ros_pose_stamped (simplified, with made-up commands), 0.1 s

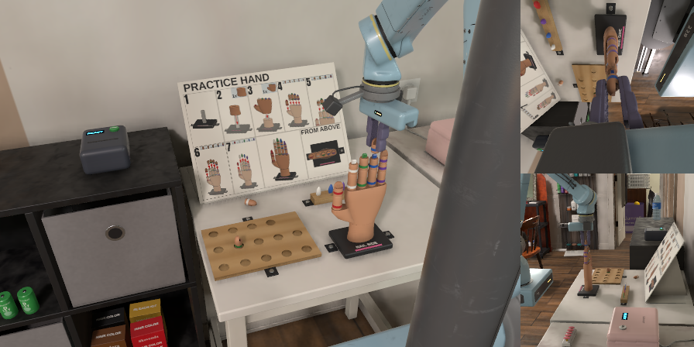R 427 -42 238, 1 0 -100, -97 -23 -1, 14. Base. Camera -216 359 608, 83 -23 -51, -28 -96 -3
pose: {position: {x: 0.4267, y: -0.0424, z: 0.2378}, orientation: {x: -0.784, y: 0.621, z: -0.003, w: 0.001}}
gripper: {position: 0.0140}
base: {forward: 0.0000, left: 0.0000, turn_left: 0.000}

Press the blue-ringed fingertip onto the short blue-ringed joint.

pose: {position: {x: 0.4267, y: -0.0423, z: 0.2322}, orientation: {x: -0.784, y: 0.621, z: -0.003, w: 0.001}}
gripper: {position: 0.0090}
base: {forward: 0.0000, left: -0.0001, turn_left: 0.000}
